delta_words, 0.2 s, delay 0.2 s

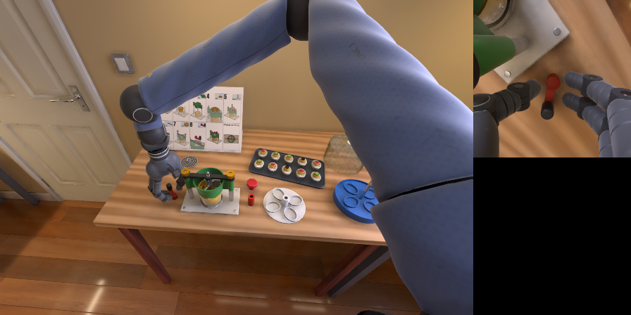R -238 575 452, 0 100 0, -72 0 -69, 28, tips 0 -26 176, 15 25 178, -15 25 178. Base. Camera 620, 0 67 74, 100 0 0

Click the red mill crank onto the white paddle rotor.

R right 1 down 21 away 2 tipaway 0 close 3t500500501i500500500m500500500 B500500500
